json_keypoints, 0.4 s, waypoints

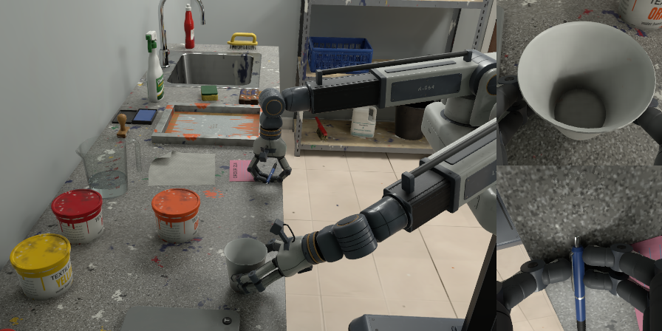R 619 -57 -1, 0 0 -100, 98 -20 0, 8, tips 0 -14 129, 12 10 130, -12 10 130. L 659 379 50, 81 -22 -55, -26 -96 0, 70, tips 0 47 145, 12 -41 147, -12 -39 146. Camera 632 1150 724, 3 -87 -49, -100 -5 2
{"right": {"points": [618.8, -56.7, 118.9, 605.1, -54.0, -1.1, 632.3, -59.6, -1.1], "thumb": [0.0, -14.5, 128.8], "index": [11.5, 10.4, 130.2], "middle": [-11.5, 10.2, 130.3]}, "left": {"points": [562.5, 405.5, 115.3, 647.5, 335.5, 49.9, 671.1, 422.2, 49.5], "thumb": [0.0, 47.1, 145.1], "index": [11.5, -40.8, 146.5], "middle": [-11.5, -38.9, 146.3]}}

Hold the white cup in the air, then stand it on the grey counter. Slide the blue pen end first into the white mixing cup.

{"right": {"points": [618.9, -56.6, 139.7, 608.8, -53.3, 19.8, 628.4, -57.3, 19.7], "thumb": [0.0, -11.5, 127.5], "index": [11.5, 8.4, 129.2], "middle": [-11.5, 8.1, 129.3]}, "left": {"points": [569.0, 399.1, 146.0, 652.3, 332.6, 79.3, 675.1, 404.1, 78.7], "thumb": [0.0, 39.9, 144.8], "index": [11.5, -34.8, 145.7], "middle": [-11.5, -32.9, 145.7]}}
